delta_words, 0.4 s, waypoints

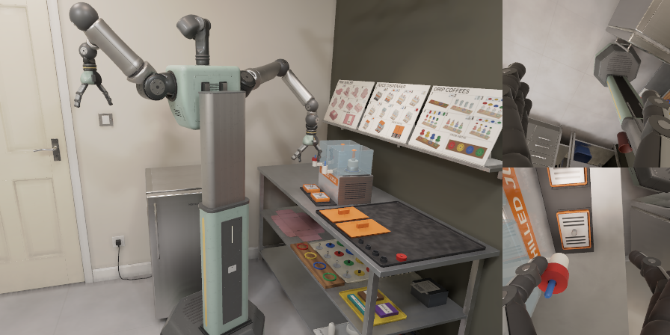R 347 509 1996, -1 100 -1, -99 -1 -16, 95, tips 0 -55 145, 23 102 129, 0 57 147, -23 96 135. L -744 164 1681, 0 100 0, 80 0 61, 126, tips 0 76 145, 23 -74 147, 0 -74 147, -23 -74 147. Base. Camera 728, 0 27 96, 100 -1 0

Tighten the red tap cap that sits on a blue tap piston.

R right 4 down 1 near 2 tipaway 0 close 5t500503499i500501500m500495499r500507494 L right 0 B500500500
